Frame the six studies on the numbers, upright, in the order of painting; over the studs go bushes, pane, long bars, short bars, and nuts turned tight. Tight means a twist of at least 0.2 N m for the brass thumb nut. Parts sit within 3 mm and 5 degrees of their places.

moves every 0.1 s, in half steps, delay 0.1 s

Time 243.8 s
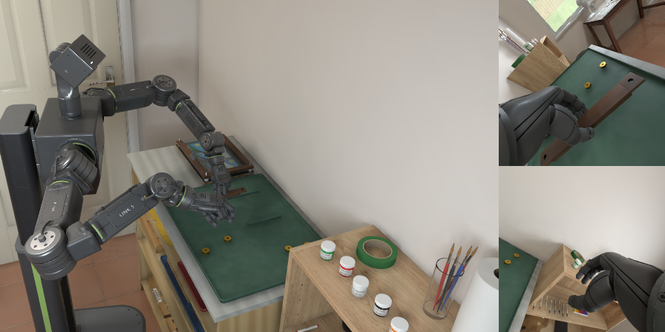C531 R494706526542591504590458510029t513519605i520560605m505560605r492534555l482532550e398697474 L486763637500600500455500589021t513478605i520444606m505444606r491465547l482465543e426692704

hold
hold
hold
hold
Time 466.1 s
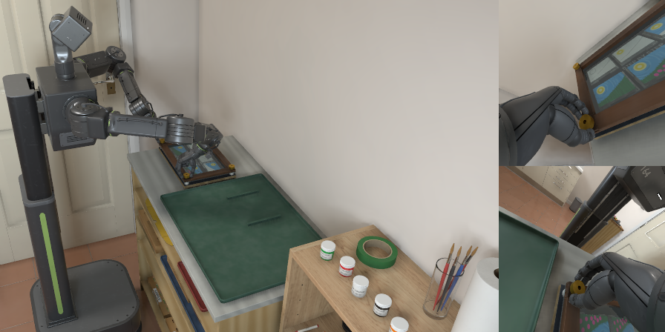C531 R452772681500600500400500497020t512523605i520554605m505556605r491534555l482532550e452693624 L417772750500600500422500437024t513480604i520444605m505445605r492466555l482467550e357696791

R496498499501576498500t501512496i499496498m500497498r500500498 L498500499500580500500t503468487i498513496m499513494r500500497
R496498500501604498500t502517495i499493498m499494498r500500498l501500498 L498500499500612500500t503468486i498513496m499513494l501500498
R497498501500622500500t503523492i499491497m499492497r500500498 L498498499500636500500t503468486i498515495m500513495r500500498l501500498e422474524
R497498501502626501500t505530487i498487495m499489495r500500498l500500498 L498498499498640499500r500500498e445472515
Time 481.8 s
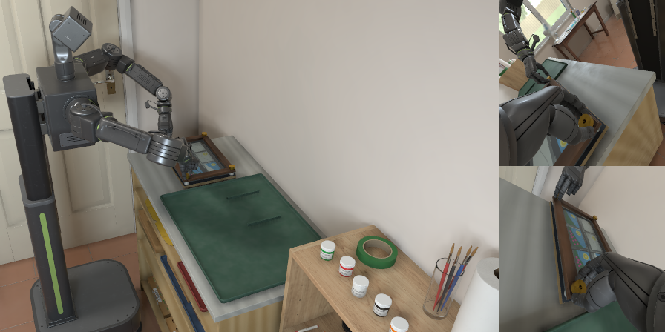C531 R452773681499600498543502590017t511525603i520554605m505554604r492536547l482535543e444698592 L417772750500600501502499600018t513477604i520446605m505446605r491464547l482465543e359695790

R501498503503634497500t508527487m500489495 L496498499500624500500t500480493m500510496e598488446
R499498502501624496500t507526489i498486495m499490496e524542578 L496498499499588502500t500481494i499507498m500509496
R494498504501608498500t506523491i498488496m499493497e544472615 L496498499501552503500t499484495i499505498m500507497e548486469
R497498503500578496500t506522492i498489497m500494498e545438607 Lt498486496i499503499m500505498
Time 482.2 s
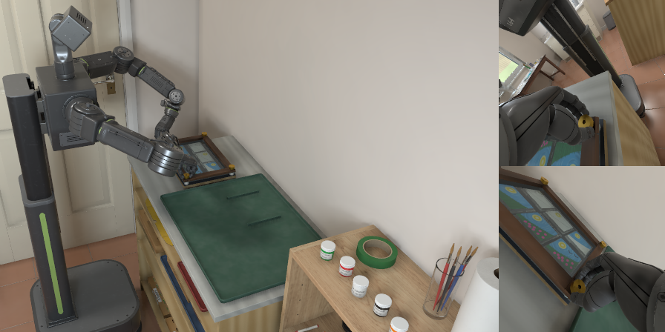C531 R452773681498600500587502549017t513524604i520554604m505553604r492536547l482535543e445705598 L417772750501600500556500583017t513477604i520447605m505447605r492464547l482465543e369694785

R499498502t506520492 Lt498488496i499502499m500504498
R500498500t506520493 Lt498488497
R500498500t506519493i499489496 Lt498487496i500504499m500505498
R500498500498502499500 Lt499482494i500506498m500507497
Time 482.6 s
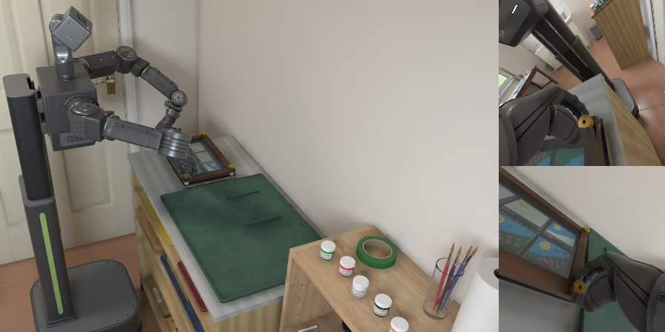C531 R452773681500600500599500517017t512524604i519555605m505554604r492536547l482535543e451697611 L417772750500600500564500577018t513478604i519447605m505446605r492464547l482465543e372693783

Lt500478493i499508498m500509497
Rt506523491i499487496m500492497 Lt499479493i499507498
R500498500500494500500t504514496i499492498m500495498 L496498499500494500500t499487497i499504499m500505498
R500498500500480500500t501502500i500499500m500499500e499486491 L499498497500480500500t500498500i500501500m500501500
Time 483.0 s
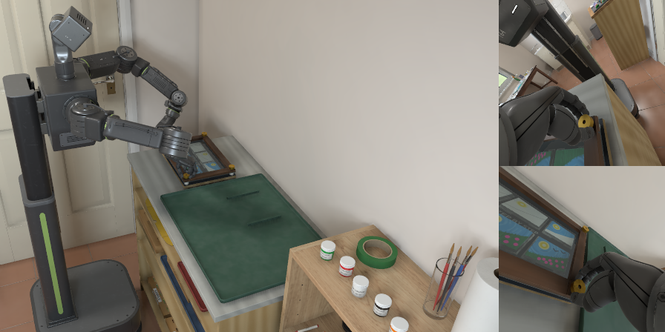C531 R452773681500600500599500516017t513524604i520555605m505554604r492536547l482535543e451697611 L417772750500600500564500577017t513477604i520448605m506446605r492464547l482465543e372693783

R500498500500456500500t500499500i499501500m500501500 L499498497500456500500t500501500i500499500m500499500
R500498500498420499500t500499500i500502500m500502500 L499498497502422501500t500501500i500498500m500498500e454500530
R498498499500390500500t500499500i500502500m500503500e478474423 L498500499502392501500t500502499i500497499m500498499
R498498499500372500500t500498500i500502500m500503500e472482416 L498500499500374500500t500502500i500497500m500497500
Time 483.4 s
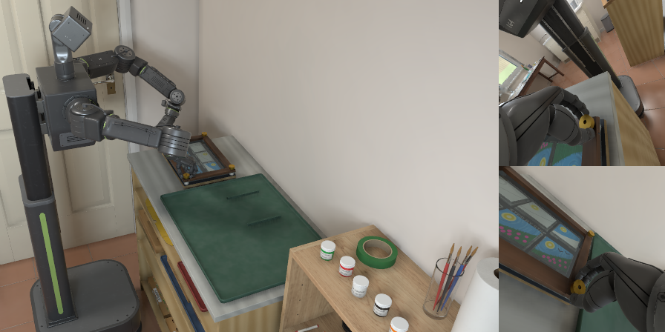C531 R452773681499600500591501541022t513522604i520557605m505556604r492536547l482535543e449693604 L417772750500600500542499591022t512480605i520445605m506444605r492464547l482465543e366693787

R497498497501366498500t499497499m500503500e471490425 L498498499498366499500t500504500i500496500m500497500
R498498495503366499500m500502500e480484447 L498498499498368499500t500502500m500496500r500500501l500500501e414488535
R498498499504372500500t500498500i500501500r500500501l500500501e499448497 L498498499498376499500i500497500r500501504l500501503e422488530
R499496502506396500500i500501500r500499502l500499502e510438530 L498498499498398499500m499498500r500501503
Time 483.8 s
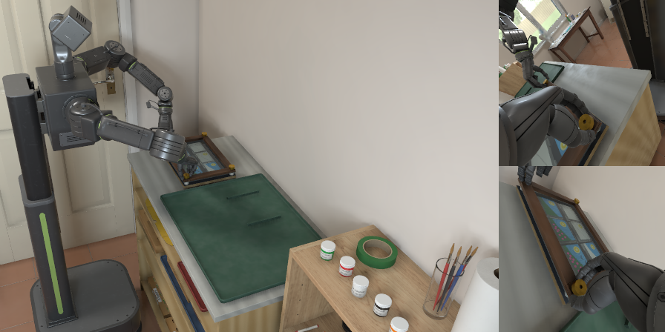C531 R451773680499600497541503591028t512519603i519559605m505559604r492536547l482535543e446690595 L417773750499600501473499596029t512482604i520441605m506441605r492464548l482465543e352690793

R504496501504420500500e516432549 L500496500499420497500r500502505l501501504e470478512
R507494503503440497500e512464537 L501496498499438497500r500500503l500500503
R506496502503448497500m500501500r500500502l500500501e503506508 L499498497498444499500r500499503
R502496501503448499500i500501500m501501500r500500503l500500502 L497498497498448499500i500499500r500500502e532432484
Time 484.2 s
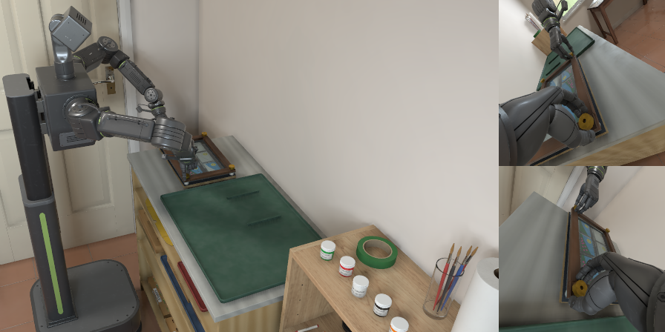C531 R452773681499600499500501600028t513518604i519559605m505559604r492535549l482534545e448683600 L418772751500600501436499577030t512482604i520440605m505439605r492466552l482467547e349687794

R496498499502448501500m501501501r500499503l500500503e495566479 L495498496497450501500l500500501e529446485
R496496499502448501500m500501501r500500502 L497496492498452499500
R494498498502448501500r500500502 L496498494498452499500r500501501
R496498500502448501500r500500502l500500501 L497498501500448500500l501500501
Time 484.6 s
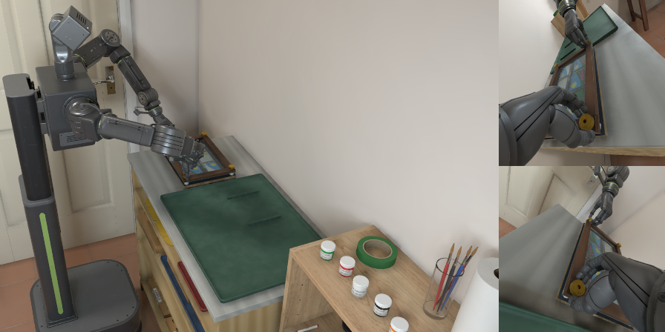C531 R452772681500600500473500596030t513518604i519560605m505560605r492534552l482534548e447690598 L418772750499600500418499557030t512482604i520439605m505439605r492465554l481466548e351679793

R496498500500448500500l500500501 L500498506501448498500
R498500499500440500500r500500502 L500498504501438498500
R499500497500416500500r500500502l501499502e518522554 L501500503503414499500l500501501e483564500
R499500497500390500500 L501498503503390499500
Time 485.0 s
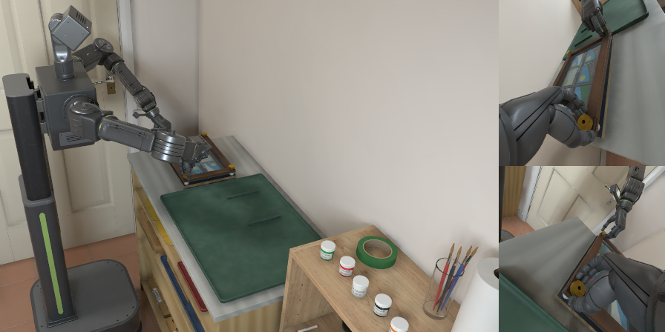C531 R452772681500600500443500582030t513518604i519560605m505561605r492534554l482534549e448696601 L417772750499600500404499527030t512482604i520439605m505439605r492466555l482466549e342694796

R498498499500372500500l500499501e525510602 L501496503501372498500
R497498501500370500500 L502496501501370496500
R497498501500382500500e519488608 L500496500501382496500e570544473
R498498499500400500500e512476597 L499498497501402498500e590496472
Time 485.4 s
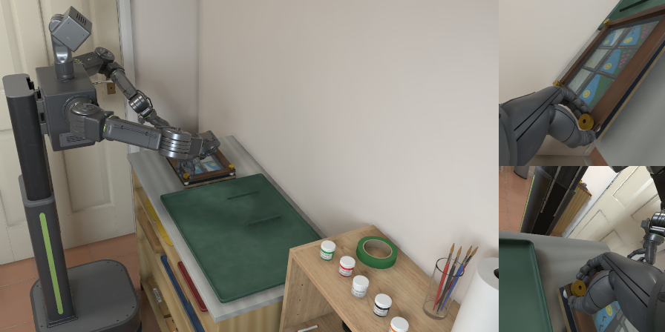C531 R452773681500600500404500530030t513518604i519560605m505561605r492534556l482533550e452697616 L418772751499600500407499463030t512482604i520439605m505439605r492466555l482467550e348703793

R499498497500434500500l501500500 L497498497501436498500e575476477
R499496497 L496498499503466499500
R499498497498486499500
hold
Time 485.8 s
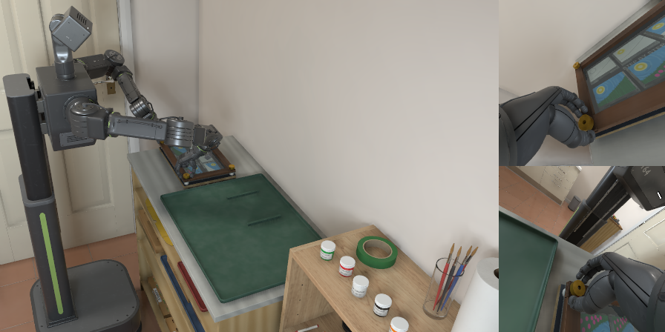C531 R452772681499600501400499494030t513518604i519560605m505561605r492534556l482533550e452694624 L418772750501600500426500433030t512482604i520439605m505439605r492466555l482467550e357700791

hold
hold
R498500499500504500500t500504500i500496500m500495500 L500500500500504500500t500496500i499504500m500505500e504490500
R498498499500508500500 L500500500500508500500e504482501
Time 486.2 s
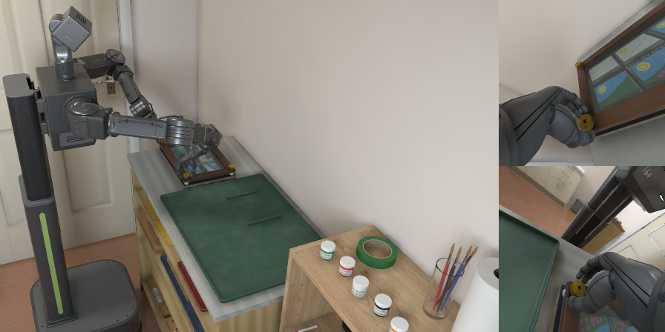C531 R452772681500600500400500493030t513518604i519560605m505560605r492534556l482533550e452694625 L418772751500600500426500432030t512482604i520439605m505439605r492466555l482467550e357700791

R498498499500514500500i500496500m500495500 L498498499500512500500t500496500m500505500e499484502
R498498499500518500500t500499500i500501500m501500500 L498498499500518500500t500501500i500504500m500503500
R496498499500528500500t501508498i500498499m500497498r500500499l500500499 L498498499500528500500t500499500i500499500m501500500
R496500499500542500500t502520494i499492497m500492496r500500497l500500498 L498500499500542500500t501491498i500502500m500503499r500500499l500500499
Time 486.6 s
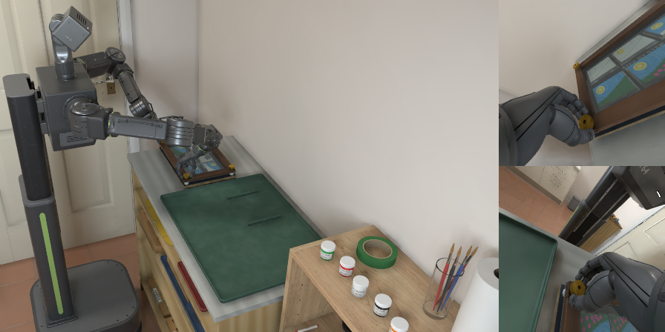C531 R452772681500600500400500500024t513520604i519557605m505556605r492534556l482533550e452694623 L418772751500600500422500438023t513480604i520444605m505445605r492466555l482467550e356697791

R496500499501572498500t503531488i499485496m499486494e495494447 L498500499500576500500t502477493i499509498m500510496r500500498l501500498e452474520
R496500499501600498500t504531487i499487496m499486494l501500498 L496498499500608500500t503470488i499514496m499514494
R496498500501622498500t504531486i498487496m499485494r500500498l501500498e484482408 L496498499499634502500t503469486i498513495m499514493r500500498l501500498e429466524
R497498501502626501500t504532486i498487496m500485494r500500498 L496498499498642499500t503469486i498514495m499514493r500500498l501500498e451460516
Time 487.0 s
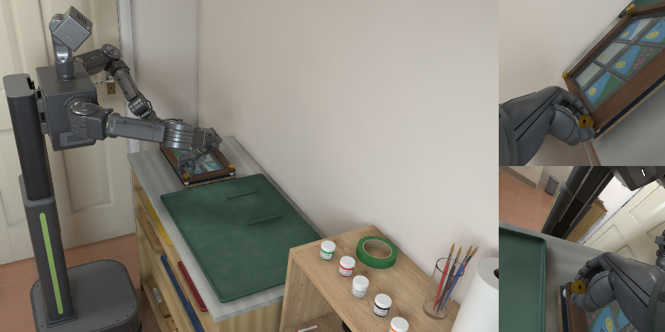C531 R452773681501600499407501538017t512523604i520552604m504553604r492534553l483533548e451693612 L418773750499600500403499475017t513476604i520446605m505447604r492466553l482467548e347693794

R497498501502606501500r500500498l500500498e487486439 L499496497499618497500r500500498e476462506
R497498501503578503500t504530487i498488496m500486494r500500498l500500498 L499496497498586495500t503472488r500500498l500500498
R498498499502554501500t504525490i498491497m499488495r500500498 L501496498497560497500t502474489i498514495m501514494r500500498l500500498
R498498499502542501500t503519494i498495498m499492497r500500498l500500498e492500476 L499498497498548499500t502477491i498512496m501512495r500500498
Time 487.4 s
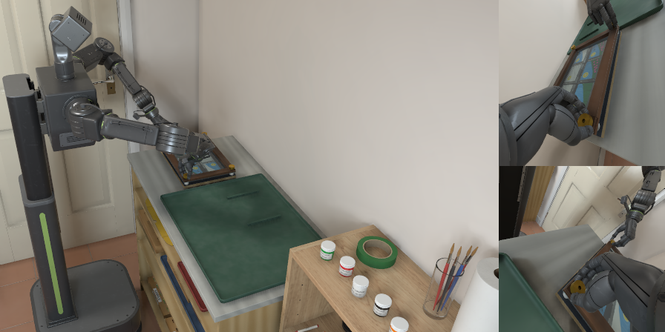C531 R452772681500600500442500581017t512523604i520552604m506553604r492534550l483533545e449690603 L417773750499600500407499536017t513475604i520445605m504447604r492467551l483467546e345687795

R498498499500538500500t502514496i499497499m500494498r500500498 L498498499500542500500t501480493i499509497m501510496r500500498l500500498e558428477
R498500499500538500500t502511498i499498500m500496499l500501499e495500479 L498498499500540500500t501483494i499508497m501508496r500499498l500499498e546448481
R498500499500538500500t501508498i500499500m500497499r499501499l500501499 L499498502503540499500t501485495i499506498m501507497
R498500499501542498500t501507498 L498498499501546498500t501487496i499506498e492530505
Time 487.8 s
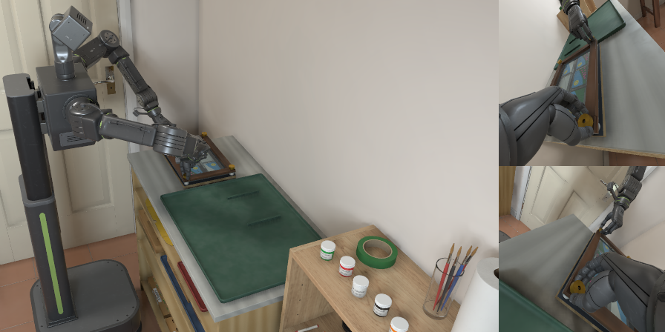C531 R452772681500600500461500592019t513522604i519554605m505554605r492534548l482533544e448689599 L417773750499600500418499557018t513476604i520445605m505446605r492466549l482467544e352678792

R498500499501550498500t501509498i500498499m500496499l500501500 L499498497501556498500t501482494i499509497m499510496r499499499l500499499
R498500499501556498500t502513497i499496499m500493498r500501499l500501500e502452511 L497498497498564499500t501474489i498514495m499514494
R497500501500558500500t503517495i499493498m499491497e502462511 L496496499497568501500t502471487i498515495m499515493
R493500502499564502500t503524491i498489497m499488495 L496496499498576499500t502469486i498517494m500516493r500499499l500499500
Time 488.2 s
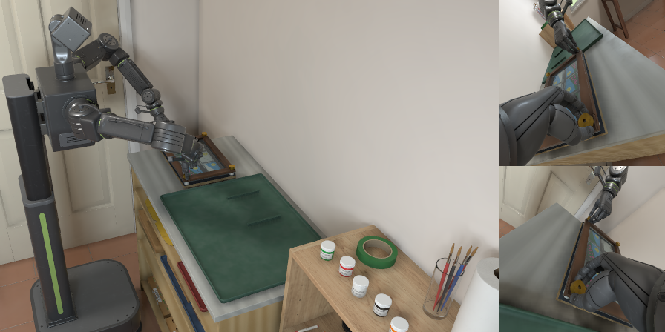C531 R452772681501600500483501598019t512523604i520554605m506554605r491535548l482534543e448685599 L417773751500600501434499575017t513476604i519445604m505447604r491465548l482466543e349685794

R494502500499580502500t503525490i498489496m499487494r500501500 L497498497498592499500
R496502499500600500500i499489496 L497498497498612499500
R503500499501620498500t505523491i499492497m500487495 L494498498498630499500t502473489i498514495m498514494r500499500e581532467
R505498498501632496500t506522492r500500499l500500499 L494498498498640499500t502478492i499511497m498512496e603516454
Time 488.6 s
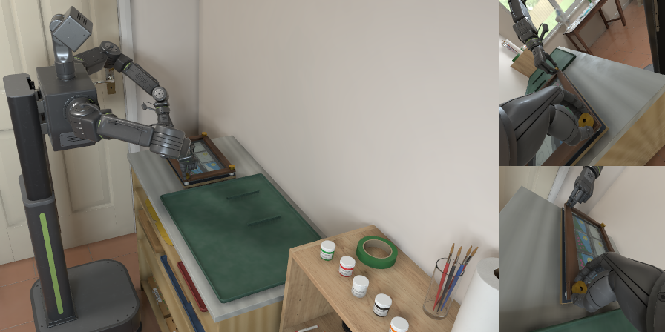C531 R451773681499600498528502596016t510524604i520551604m505555605r492536547l482535543e445694593 L418773750500600501483499599017t512476604i520446604m507446605r492464547l482465543e355695792

R504498500503638497500t506520493i499493498m500488496e506570534 L494498498498634499500t502482494i499508498m499510497
R503498499503638497500t504518494 L496498499500618500500t502484495i499507498m500508497e593486448
R500498500501626496500t503517495i499493498m499490497e529526592 L496498499502582501500t502488497i499505499m500506498
R497500501501608498500t502515496i499495499m499491498e543460623 L496498500502546501500t502490498i499503499m500504498
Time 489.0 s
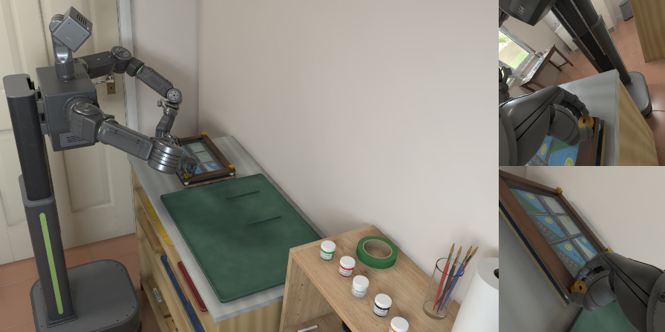C531 R452773681498600500585501553017t513524604i520552605m506554605r492536547l482535542e447703600 L417772750500600499551500586018t512477604i520446605m505447605r492464547l482465543e370694785

R498498499499574497500t502513497i499496499m499492498e538438607 Lt501492498i500502499
R499498497497542497500t502510498i499497500m500493498 Lm500503499
Rt503507498i499498499m500494497 Lt500488497i500503499m500504498
Rt503506498i499499499m500495498r500500501l500500501 Lt501482495i499507498m500508497
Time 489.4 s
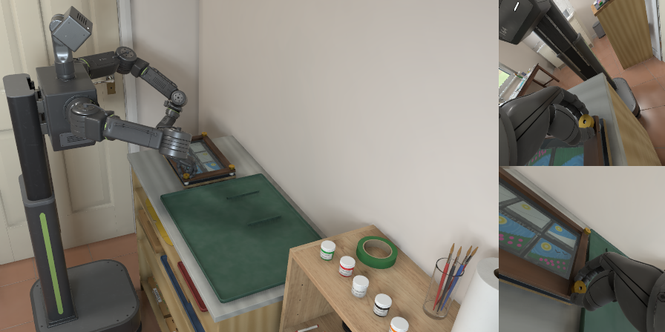C531 R452772681500600501599500516018t512523605i520553605m505555606r492536547l482535542e451696612 L417772750500600500562500578019t513478604i520445605m505447605r492464547l482465543e371694784

Rt502505499m500496499r500500502l501500502 Lt502476491i498510497m499511495
Rt501506499i500499500m500495499r500499503 Lt502475491i498510497
R499498497500492500500t500503499i500499500m500497499r500500501 L496498499500492500500t501487497i499505499m500506498
R500498496500478500500t499500500i500499500m500500499r500500499l499500499 L498498499500476500500t500501500i501500500m501499500e489496506
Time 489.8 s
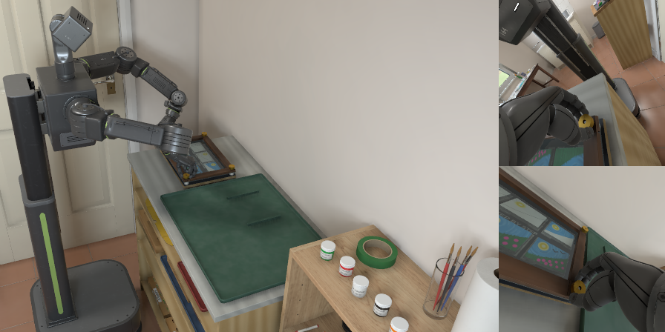C531 R452773681500600500599500515019t514522604i520554605m505554605r492535549l482535544e451696613 L417772750500600500562500578017t512477604i519446605m504447605r492464547l482465543e371694784

R500500496500450500500t500499500i500501500m500501500l499500499 L499498497500448500500t501502500i501499500m501498500
R499500497500414500500t500499500i500502500m500502500e485480428 L498498499502414501500t501502500i500498500m500498500e447488531
R497500497500384500500t499498500i500503500m500503500r500500499l500500499e474486411 L498500499502388501500t501502500i500497500m500498500
R497498497500366500500t499498500i500503500m500503500e469488402 L498498499500372500500t501502500i500496500m500497500
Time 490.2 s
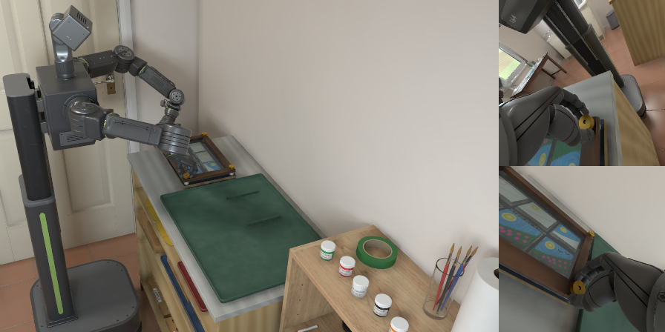C531 R452773681499600500590501543023t514520605i520555605m505556605r492535548l481535543e449693604 L417772750500600500537500593023t512480605i520445605m505445605r492464547l482465543e365693788

R497498497500360500500t499497500i500503500m500504500e471488420 L498498499500366500500t500503500i500498500m500497500e409490542
R497498497502356501500t500498500e485470460 L499498502499364497500t500502500i500498500m500496500r500500501l500500501e433496530
R497498501504374501500i500501500 L500498500499378497500r500502503l500502502e423492528
R499498504508404501500i500501500m500502500e516416553 L500496500497406497500i500498500r500503504l501502505
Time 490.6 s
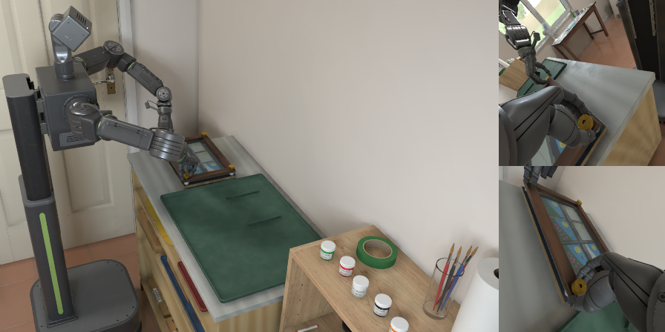C531 R451773680499600497536503593029t513518605i520559605m505559605r492535547l481535543e446689596 L417773750499600501467498594029t512482604i520441605m505441605r492464548l482465543e352690793

R505496504507434498500e518414569 L498496499497432497500m500499500r500501505l500501503e463494512
R508496501503452497500e512450547 L498496499499452497500r500500503
R509496499501460496500m500501501 L499498497498458499500r500500503l500500501
R503498499501460498500r500500502l501499503 L499496497500460500500e503476499
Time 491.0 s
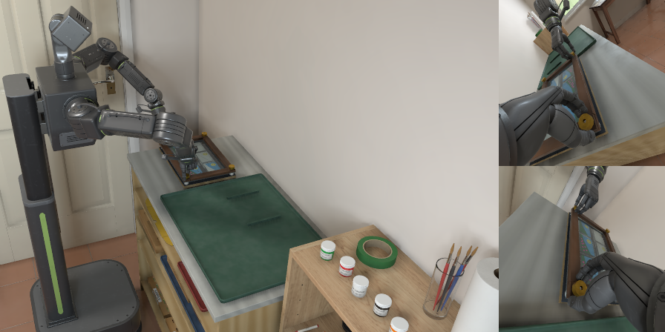C531 R451773681499600500500500600030t513518605i520559605m505561605r492535547l481535543e448679603 L418773751500600500436500576030t512483604i520440605m505440605r492466552l482466547e347689795

R496498499502458501500t499500500i500501500r500499503 L500498496500460500500r500500502l500500501e500482500
R497498497501448503500r500499506l501499505 L496498494500454500500l500500501e481516505
R496496499502434501500r500499505l500499503 L496498494500440500500r500500501l500500501
R496496500502420501500 L496500499500424500500l501501502
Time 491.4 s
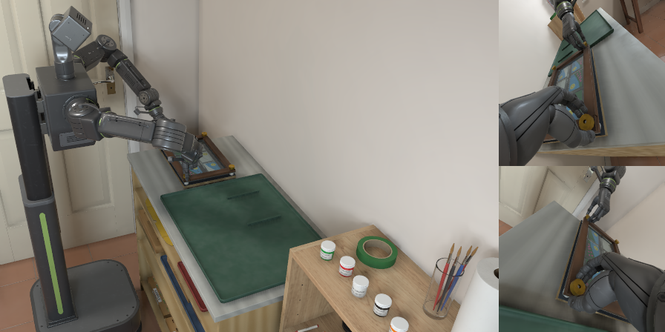C531 R452773681500600499474501597030t513518605i520560605m505561605r492534552l482533547e448689599 L417773750499600500418499558030t512483604i520440605m505439605r492466555l481466548e345688795

R496496500502404501500r500500502l500500501 L501498503501406498500
R496498499500386500500r500500502l501500501 L502498505501388496500
R498500499500372500500l501500501e522528588 L505496504501374496500
R498500499502364501500l500500501e524512610 L503496503501366496500
